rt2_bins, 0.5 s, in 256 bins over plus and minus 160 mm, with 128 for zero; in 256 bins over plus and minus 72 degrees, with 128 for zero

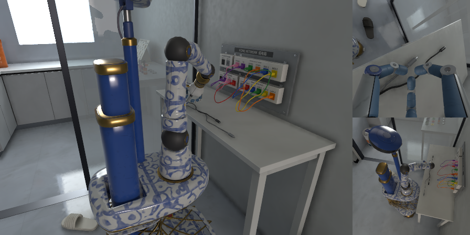R 299 347 38, -9 60 -79, 79 53 31, 17, tips 0 -17 132, 14 8 133, -14 9 132. Base. Camera -255 -726 443, 37 84 -39, 91 -41 -1

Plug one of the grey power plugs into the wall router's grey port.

0 125 141 109 128 128 127 224 128 128 128 128 128 128 128 128 128 128 128 128
